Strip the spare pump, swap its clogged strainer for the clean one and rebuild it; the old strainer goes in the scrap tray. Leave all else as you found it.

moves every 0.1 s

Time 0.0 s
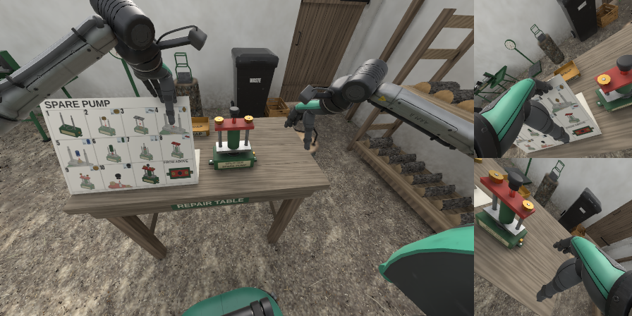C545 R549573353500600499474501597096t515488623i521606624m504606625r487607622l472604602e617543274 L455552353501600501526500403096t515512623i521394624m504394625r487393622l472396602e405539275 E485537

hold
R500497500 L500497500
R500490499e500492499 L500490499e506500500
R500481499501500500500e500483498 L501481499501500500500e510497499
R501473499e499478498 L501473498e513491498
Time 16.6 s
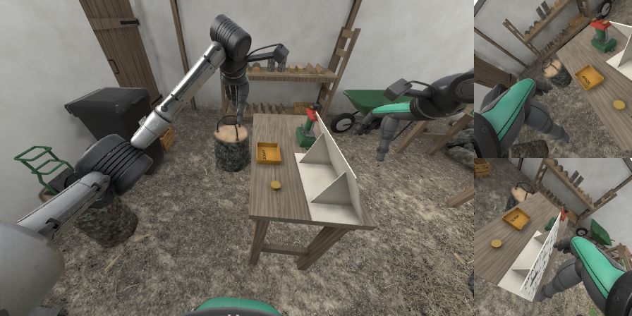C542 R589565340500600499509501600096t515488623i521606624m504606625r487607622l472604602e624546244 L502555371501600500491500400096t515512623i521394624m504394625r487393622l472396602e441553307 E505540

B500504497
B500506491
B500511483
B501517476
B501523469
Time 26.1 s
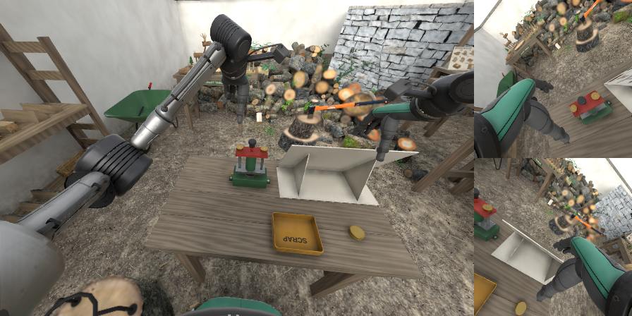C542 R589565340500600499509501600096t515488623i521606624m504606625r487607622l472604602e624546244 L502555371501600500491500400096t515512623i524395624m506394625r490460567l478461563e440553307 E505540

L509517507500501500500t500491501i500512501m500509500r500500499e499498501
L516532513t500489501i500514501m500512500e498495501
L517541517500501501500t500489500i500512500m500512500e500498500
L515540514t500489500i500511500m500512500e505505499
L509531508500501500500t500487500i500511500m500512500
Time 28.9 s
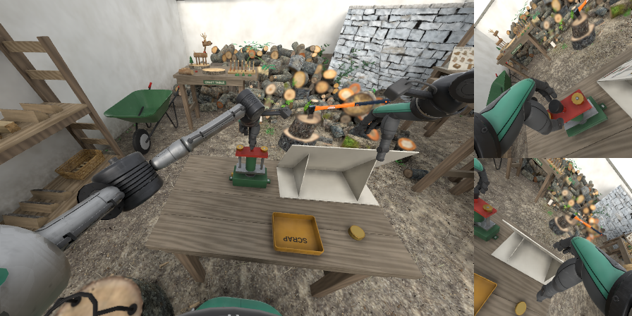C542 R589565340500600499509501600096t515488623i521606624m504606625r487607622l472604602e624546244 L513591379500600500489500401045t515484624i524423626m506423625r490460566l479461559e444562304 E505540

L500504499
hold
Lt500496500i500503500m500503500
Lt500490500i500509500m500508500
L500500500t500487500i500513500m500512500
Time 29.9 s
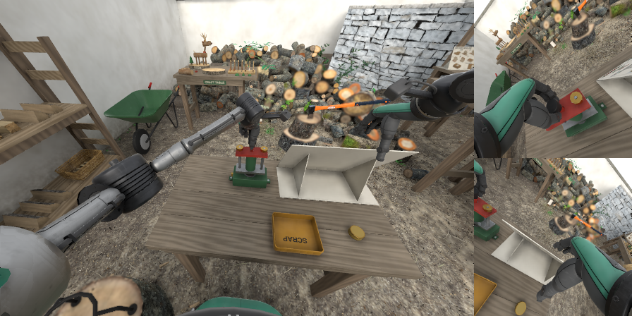C542 R589565340500600499509501600096t515488623i521606624m504606625r487607622l472604602e624546244 L513593379500600500489500401020t515471625i524435626m506437626r490460566l479461559e444562304 E505540

Lt503476490i497515494m500511494
Lt502481493i498512496m500509496r500500497l501500497
L500497499t502481494i498512496r500500497
L500491499t502484495r500500497l501499497
L500485499r500500497
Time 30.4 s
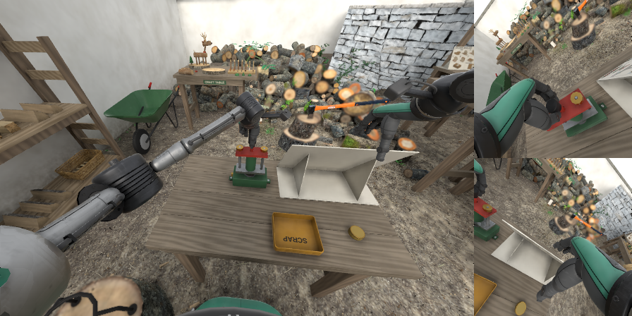C542 R589565340500600499509501600096t515488623i521606624m504606625r487607622l472604602e624546244 L513592379500600500489500401017t515469624i524437626m506438625r490460561l479460555e444562304 E505540

L500481499r500500497l500500498
L500481499t502482494r500500497l500500498
L500480499t502479493i498514496m500510496l500500498
L500476500t502476491i497516495m499512495r500499498e500488504
L500480499t502475491l500499499e500488504
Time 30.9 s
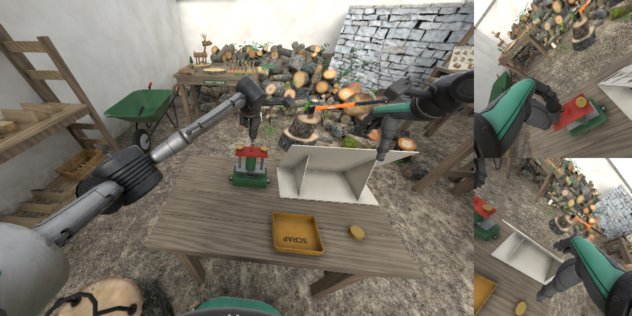C542 R589565340500600499509501600096t515488623i521606624m504606625r487607622l472604602e624546244 L513582379500600500489500401015t515469624i524437626m506439625r491460558l479460552e444558306 E505540

L500484499m499511495r499499499l500499499
L500491500r499499499
Lt502483494i499512496m500507497l500499499
Lt502484495r500499499
Lr500499499
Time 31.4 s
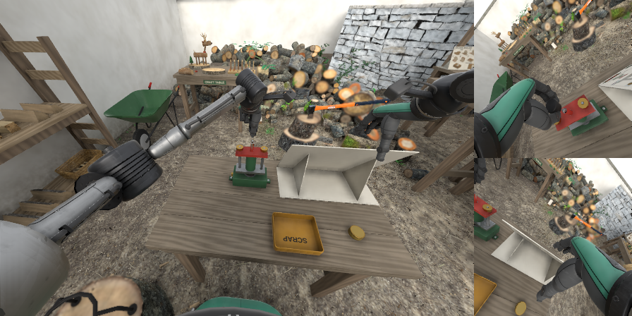C542 R589565340500600499509501600096t515488623i521606624m504606625r487607622l472604602e624546244 L513579379500600500489500401016t515469624i524438626m505439625r490458557l478459551e444556306 E505540

hold
L502499488
L506499467
L509503450
L509510445t503480493i497512496m500508496r500499499
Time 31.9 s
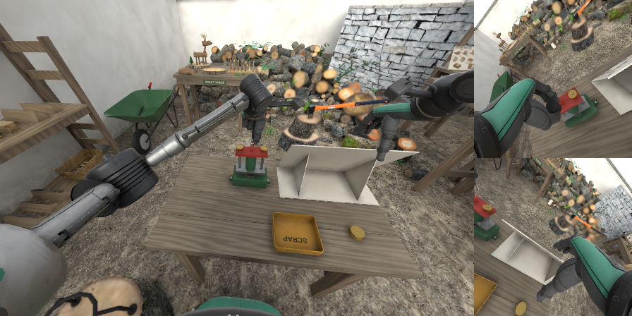C542 R589565340500600499509501600096t515488623i521606624m504606625r487607622l472604602e624546244 L515579368500600501489501401016t515469624i525438626m505439625r490458556l478458551e442560305 E505540

L508522451t503477492i497513496m500509496
L507536461t503475490i497515494m500511495
L505548471e491523487
L504554480t502483494i498512496m500507497
L502555486t502484495
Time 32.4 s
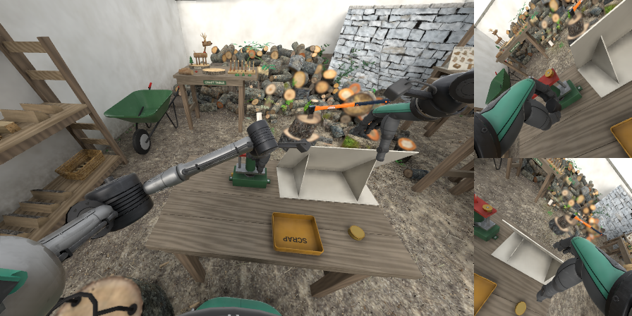C542 R589565340500600499509501600096t515488623i521606624m504606625r487607622l472604602e624546244 L519600350500600500489500401015t515469623i524437625m506439625r490457556l478458551e437571299 E505540

L502556488
L502556489
L502557490e497518486
L501557492e499516487
L501557494t502480494i498513496m500508497e501515487
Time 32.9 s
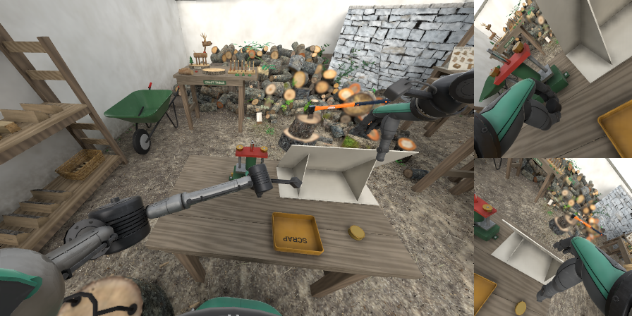C542 R589565340500600499509501600096t515488623i521606624m504606625r487607622l472604602e624546244 L520629345500600500489500401016t515469624i524438625m506439625r490457556l478458551e436581292 E505540

L501548496t503478492i498514495m500509496e503513488
L500534498t503475490i498515494m500510495e503508492
L500519499m500511495
L500510500t503479492i497514495m500509496
L500505500t502485495i497511497m500507497
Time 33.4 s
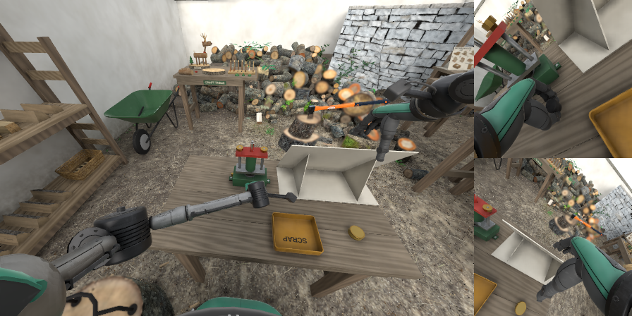C542 R589565340500600499509501600096t515488623i521606624m504606625r487607622l472604602e624546244 L520642344500600500489500401015t515468623i525438625m506439625r490457556l478458551e438585288 E505540

hold
L500500500t502484495
Li498512496
hold
hold
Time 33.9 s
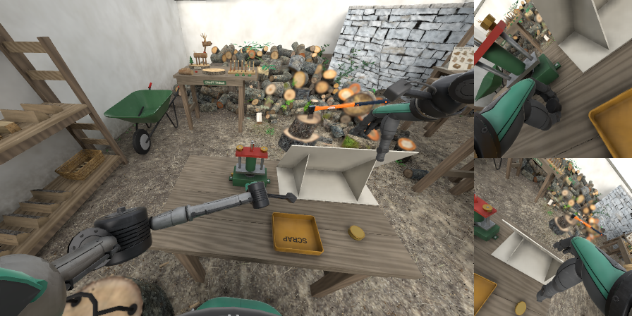C542 R589565340500600499509501600096t515488623i521606624m504606625r487607622l472604602e624546244 L520643344500600500489500401016t516469623i524438625m506439625r490457556l478458551e438586288 E505540

L499505500
L499510500t501487497i499509498m500505498
L499509500t500496499i499503499m500502499
Lt500501500i500499500m500499500
Li500499500m500499500
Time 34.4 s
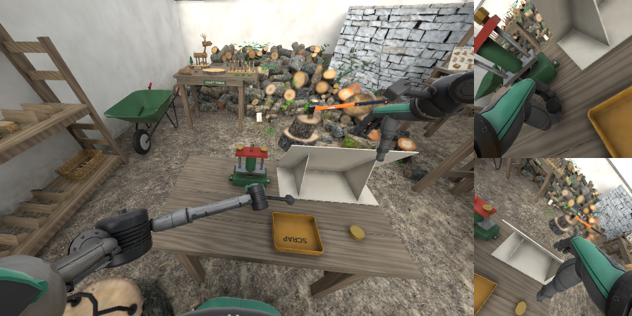C542 R589565340500600499509501600096t515488623i521606624m504606625r487607622l472604602e624546244 L520646344500600500489500401019t515471624i524436626m506438625r490457556l478458551e438586287 E505540

L500499500t500501500i500498500m500498500
Lt500502500i500498500m500498500
Lt500506500i499493500m500493500r500501501l500501501
Lt500512500i500488499m500488500r500501502l501503503
Lt500511500m500488500r500501505l500502505
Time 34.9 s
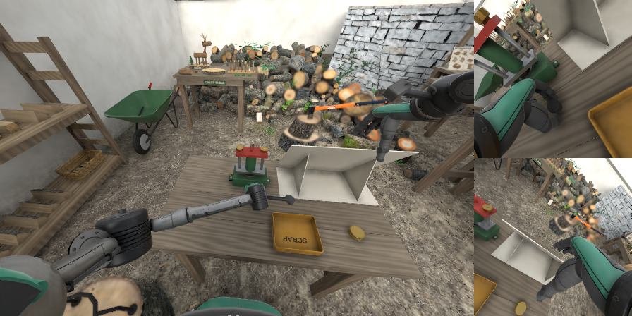C542 R589565340500600499509501600096t515488623i521606624m504606625r487607622l472604602e624546244 L520646344500600500489500401036t515479624i524427625m506428625r490458557l479460553e438586287 E505540

Li500493500r500501504
Lr500501507l500500503
hold
Lr500501505l501500502
Lt500500501r500500502
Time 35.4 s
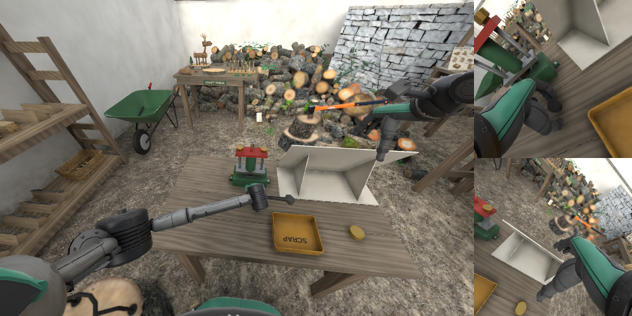C542 R589565340500600499509501600096t515488623i521606624m504606625r487607622l472604602e624546244 L520646344500600500489500401046t515484624i524422626m506423625r490460566l479461557e438586287 E505540

L500499500l500500502
Ll500500502
hold
L500499500
hold
L500498500
L500497500
L500488500
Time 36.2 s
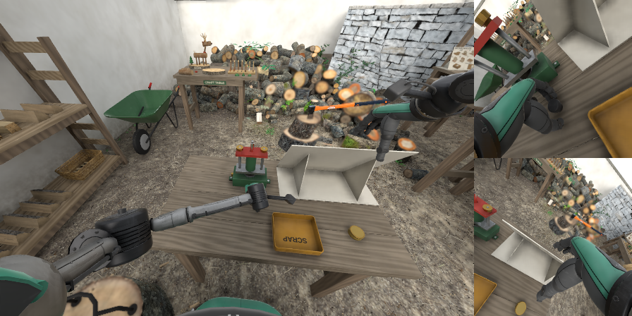C542 R589565340500600499509501600096t515488623i521606624m504606625r487607622l472604602e624546244 L520645344500600500489500401046t515484625i524422626m506423625r490460566l479461559e438586288 E505540

L499480500
L500475500
L499479500
L500485499
L500492500
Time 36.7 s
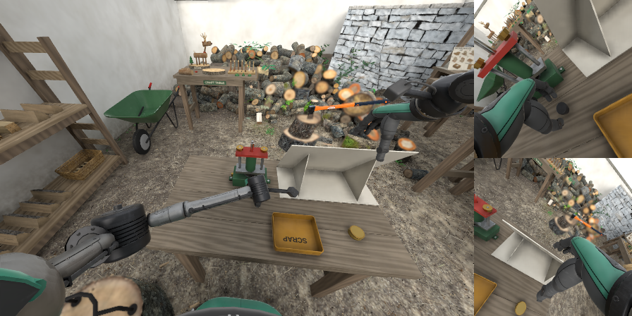C542 R589565340500600499509501600096t515488623i521606624m504606625r487607622l472604602e624546244 L519636344500600500489500401046t515484625i524422626m506423625r490460566l479461559e437584289 E505540

L500496500
L500498500
hold
L500499500
hold
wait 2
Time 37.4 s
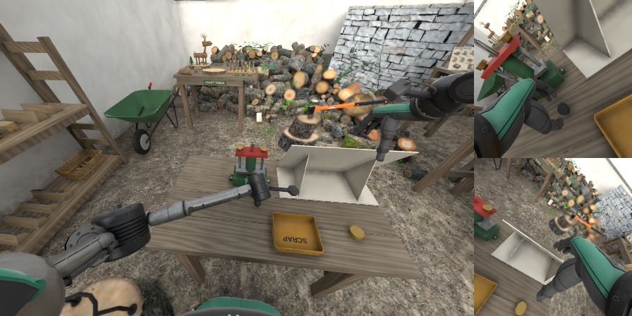C542 R589565340500600499509501600096t515488623i521606624m504606625r487607622l472604602e624546244 L519634344500600500489500401046t515484625i524422626m506423625r490460566l479461559e437584289 E505540

L498478504t500505500i500495500m500494501e496491508
L497455508t500511500i500489500m500489501
L495441511t500516500i500484500m500484500
L495443510
L495443510
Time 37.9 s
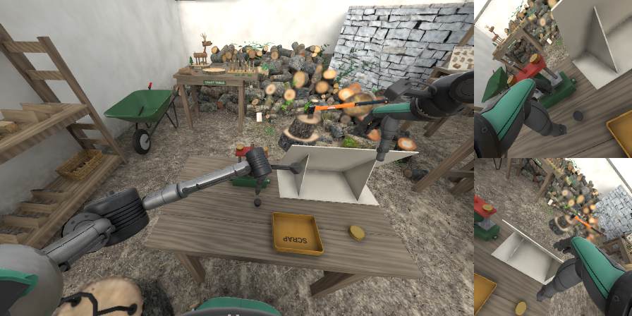C542 R589565340500600499509501600096t515488623i521606624m504606625r487607622l472604602e624546244 L518612348500600500489500401077t515499625i524407626m506407625r490460566l479461559e435578295 E505540

L496442510e501477516
L495442512
L493444515
L490448521
L487453528
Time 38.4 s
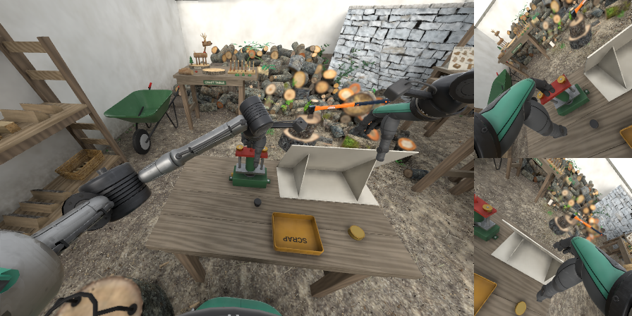C542 R589565340500600499509501600096t515488623i521606624m504606625r487607622l472604602e624546244 L514584356500600500489500401079t515501625i524406626m506406625r490460566l479461559e436566302 E505540

L483464538
L480476546500500499500
L477489551
L477499551e500485505
L481515543e500492503
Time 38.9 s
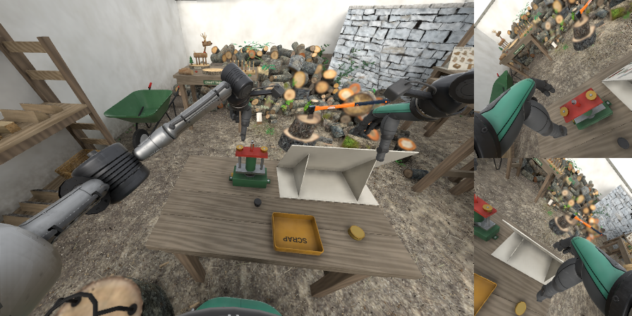C542 R589565340500600499509501600096t515488623i521606624m504606625r487607622l472604602e624546244 L505576377501600499489499401079t515501625i524406626m506406625r490460566l479461559e437557306 E505540

L486526533
L492528517
L497518506
L500509500
L500504500
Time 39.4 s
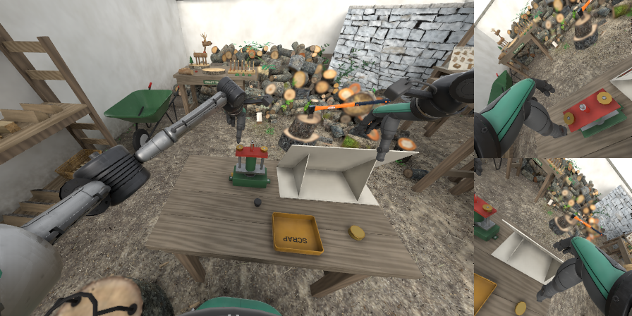C542 R589565340500600499509501600096t515488623i521606624m504606625r487607622l472604602e624546244 L501585386501600500489500401079t515501625i524406626m506406625r490460566l479461559e437558305 E505540

hold
hold
hold
L501513499
L502526498500500501500
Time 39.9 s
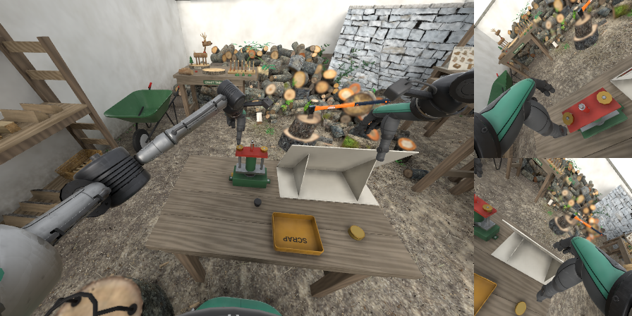C542 R589565340500600499509501600096t515488623i521606624m504606625r487607622l472604602e624546244 L501589386501600500489500401079t515501625i524406626m506406625r490460566l479461559e437559305 E505540

L501534498
L501529500
L500519506
L502507512
L501500511
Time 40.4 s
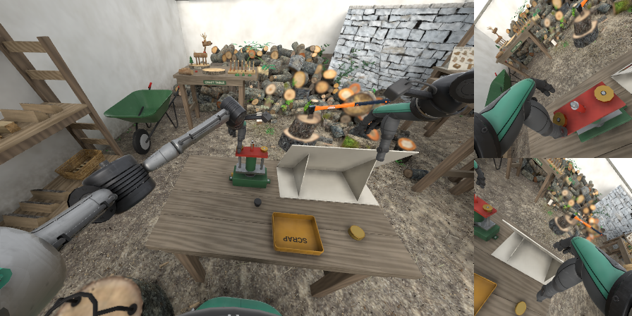C542 R589565340500600499509501600096t515488623i521606624m504606625r487607622l472604602e624546244 L502599388500600500489500401080t515502625i524406626m506406625r490460566l479461559e440563304 E505540

Lt500499500
hold
Lt501494501
Lt501493501
L502499502t501492501
L505499503t501491501
L508498505t501490501
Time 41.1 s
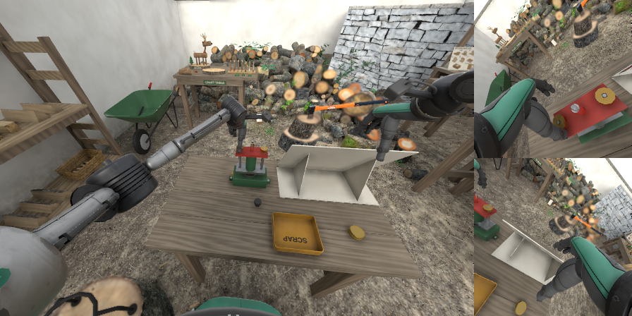C542 R589565340500600499509501600096t515488623i521606624m504606625r487607622l472604602e624546245 L503599389500600500489500401085t513506623i524406626m506406625r490460566l479461559e441562304 E505540

L509498506t502489501
L508498508t502487501
L504499509t500487501
L501499508t498488501
hold
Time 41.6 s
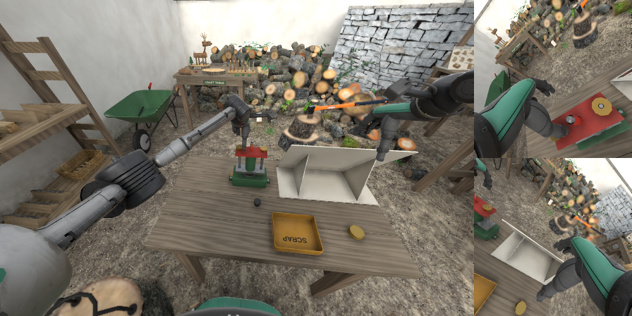C542 R589565340500600499509501600096t515488623i521606624m504606625r487607622l472604602e623546244 L506599392500600500489500401077t519499624i524406626m506406625r490460566l479461559e446560305 E505540

Lt495493501
hold
Lt493498500
Lt492500500
Lt492501499
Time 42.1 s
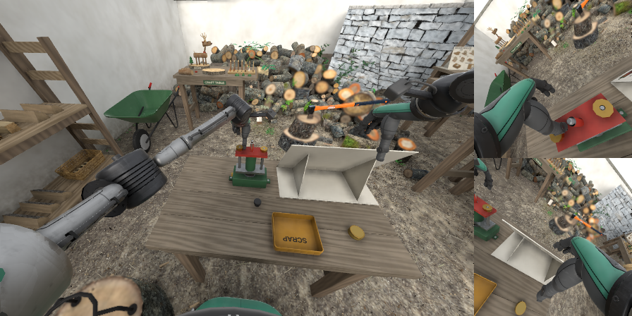C542 R589565340500600499509501600096t515488623i521606624m504606625r487607622l472604602e623546244 L506599392500600500490500401073t519495625i524406626m506406625r490460566l479461559e446560305 E505540

L496500505t491502499
L493500513t491503499
L488500516t490503499
L478500510
L473500498t487502499
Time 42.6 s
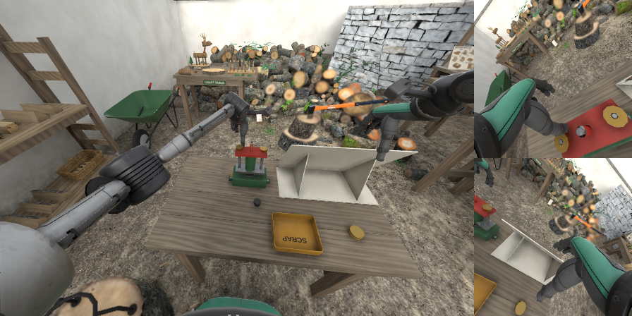C542 R589565340500600499509501600096t515488623i521606624m504606625r487607622l472604602e623546244 L504599396500600500490500401075t519497625i524406626m506406625r490460566l479461559e447558306 E505540

L478501484t488506498
L493500475t493509498
L511498478t503504500e491506497
L523498489t507501501e508498501
L526500505t508500501e523491504
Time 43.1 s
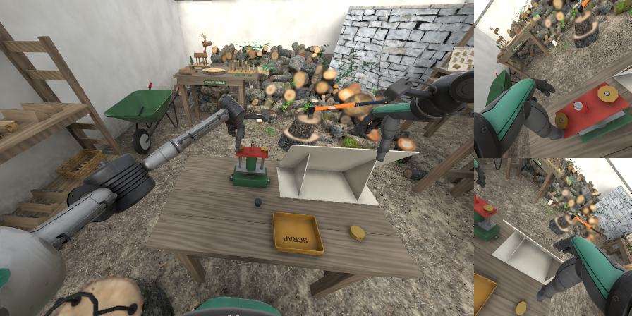C542 R589565340500600499509501600096t515488623i521606624m504606625r487607622l472604602e624546245 L503598389500600500489500401081t509503624i524406626m506406625r490460566l479461559e441562304 E505540

L518500517t507498501
L503499525t507494501
L487499523t503492501
L475500511t499493501
L472500497t494495501
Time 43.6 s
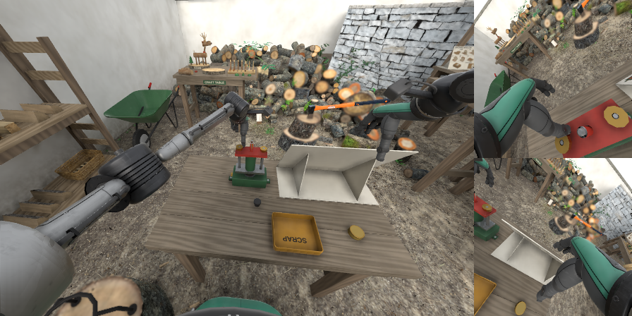C542 R589565340500600499509501600096t515488623i521606624m504606625r487607622l472604602e623546244 L503598397500600500489500401077t525498624i524406626m506406625r490460566l479461559e447557306 E505540

L477501483t490499500
L491501475t488507499
L510501476t492513499
L524500486t498514499
L529499502t502511499
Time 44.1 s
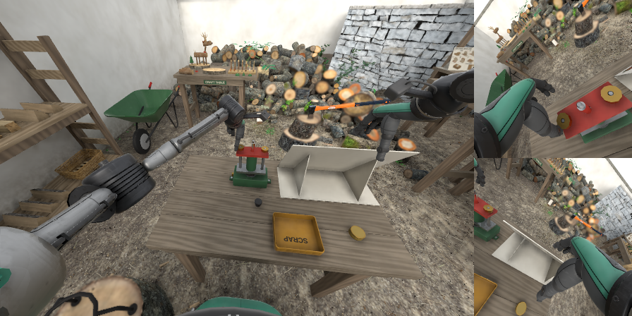C542 R589565340500600499509501600096t515488623i521606624m504606625r487607622l472604602e624546244 L502598389500600500489500401079t506500624i524406626m506406625r490460566l479461559e441562304 E505540

L522499516t507506500
L506499524t509499501
L488500524t505494501
L474500513t501492501
L471500498t495492501
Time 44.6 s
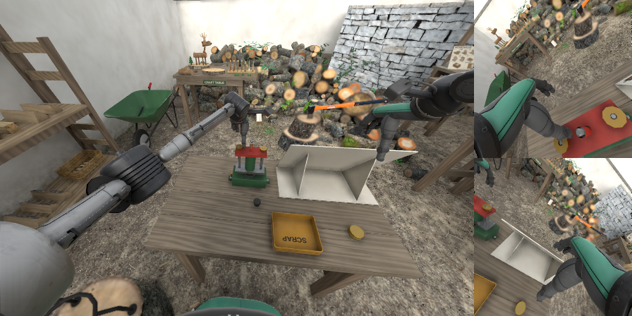C542 R589565340500600499509501600096t515488623i521606624m504606625r487607622l472604602e623546244 L505598396500600500489500401086t524507623i524406626m506406625r490460566l479461559e447558306 E505540

L475500484t490494501e466512495
L486501477t484499501e472511495
L501503478t479507501
L512504486t476517500
L517503501t475521499
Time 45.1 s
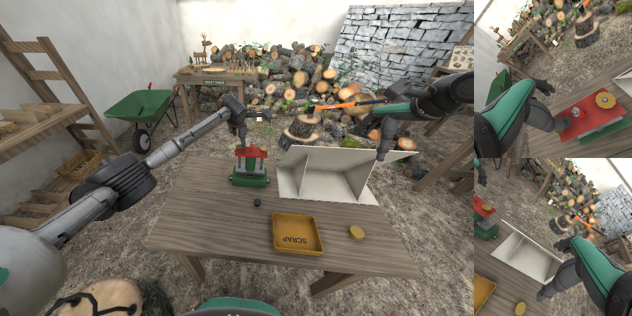C542 R589565340500600499509501600096t515488623i521606624m504606625r487607622l472604602e623546244 L503598389500600500491500400072t526494625i524406626m506406625r490460566l479461559e441562304 E505540

L512500516t474513496
L501499524t480506496
L487499522
L473499513t486494499
L467499501t483490499
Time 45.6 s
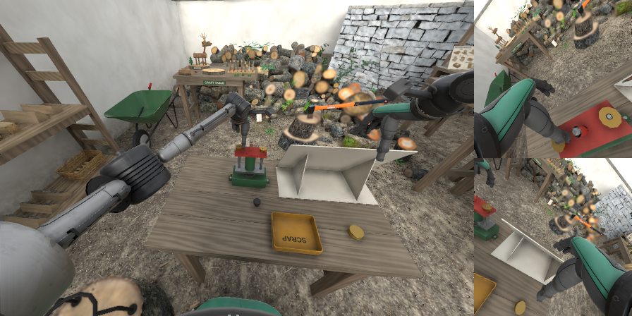C542 R589565340500600499509501600096t515488623i521606624m504606625r487607622l472604602e622546244 L504598396501600500490500400089t521510623i524406626m506406625r490460566l479461559e447558306 E505540

L469500487t478490499
L480502479t474493499
L495503479t469499498
L506504488t467507497
L515501506t475498497
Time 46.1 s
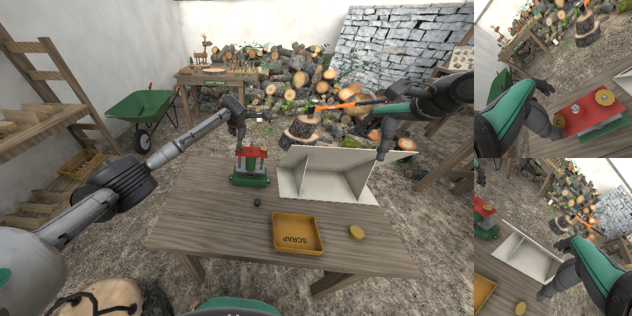C542 R589565340500600499509501600096t515488623i521606624m504606625r487607622l472604602e624546245 L503598389500600500491500400081t504502623i524406626m506406625r490460566l479461559e441563304 E505540

L516500519t491498498
L506499525t500497500
L492498523t508491503
L480501512t515492505
L476502502t517495504e477504499
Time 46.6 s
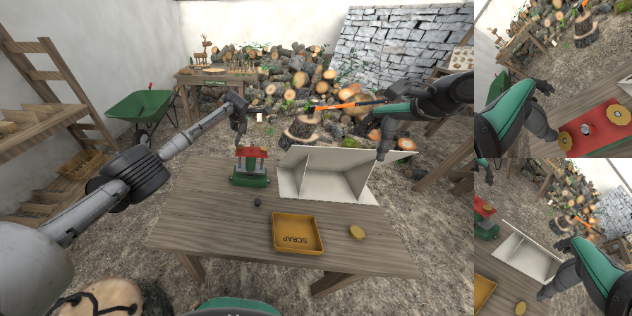C542 R589565340500600499509501600096t515488623i521606624m504606625r487607622l472604602e623546244 L504597397499600499489499401079t496500621i524406626m506406625r490460566l479461559e447558306 E505540

L482500498t516500503
Lt512502501
hold
hold
Lt501501500
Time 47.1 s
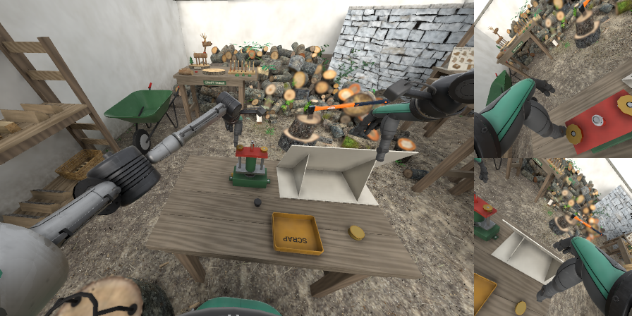C542 R589565340500600499509501600096t515488623i521606624m504606625r487607622l472604602e623546244 L498598396500600500489500401079t514500624i524406626m506406625r490460566l479461559e443559306 E505540

hold
hold
L500500500t501501500
hold
hold
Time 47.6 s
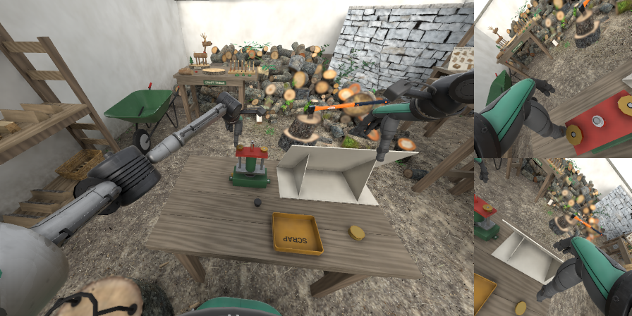C542 R589565340500600499509501600096t515488623i521606624m504606625r487607622l472604602e624546244 L499598397500600500489500401079t515500624i524406626m506406625r490460566l479461559e443559306 E505540

L499501488
L499502478
L509503475
L521501483t503505500
L527499499t505503500
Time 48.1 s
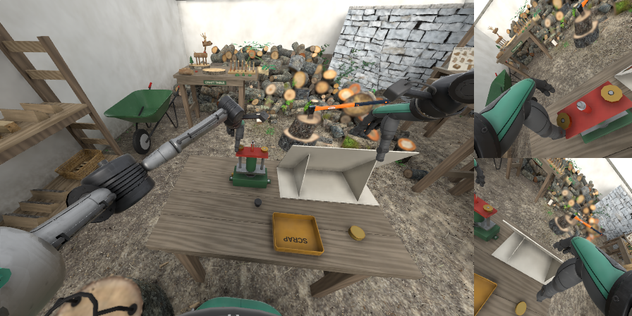C542 R589565340500600499509501600096t515488623i521606624m504606625r487607622l472604602e624546244 L502599389500600500489500401082t511503624i524406626m506406625r490460566l479461559e440562304 E505540

L524499514t506500501
L510499524t505496501
L493500524t501494501
L478500514t499496501
L471499501t495496501
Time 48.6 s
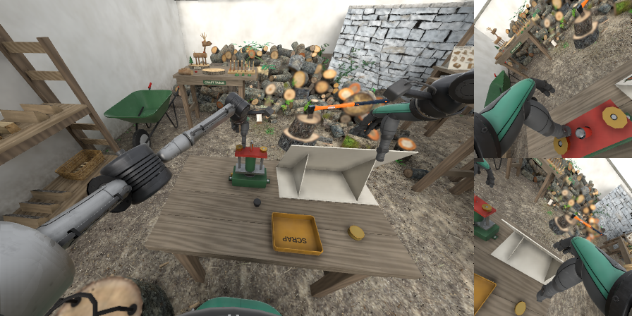C542 R589565340500600499509501600096t515488623i521606624m504606625r487607622l472604602e623546244 L504598397500600500489500401080t525501625i524406626m506406625r490460566l479461559e448557306 E505540

L475500487t489498500
L486502476t486505499
L506502474t489511498
L521501480t496513498
L528499497t501510498
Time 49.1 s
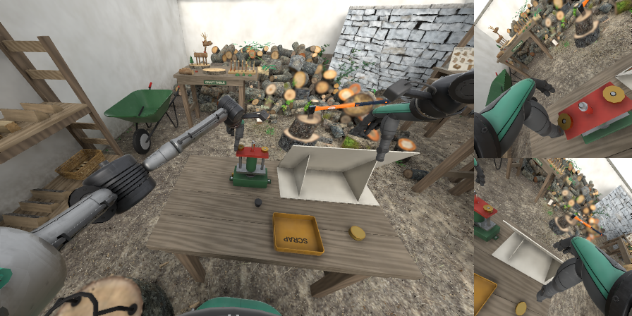C542 R589565340500600499509501600096t515488623i521606624m504606625r487607622l472604602e624546244 L500599390500600500490500401077t508498624i524406626m506406625r490460566l479461559e441563304 E505540

L524500512t505505499
L510499523t508500501
L494499526t507494502
L478500517t502493501
L471501503t496491501e475503500
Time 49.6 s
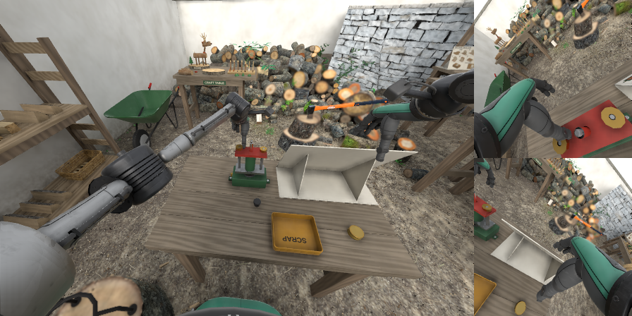C542 R589565340500600499509501600096t515488623i521606624m504606625r487607622l472604602e623546244 L505598397500600500489500401087t522508623i524406626m506406625r490460566l479461559e449558306 E505540

L473501487t490492501
L482502477t487498501
L500504475t484509500
L513505480t481522499
L521505492t477532498
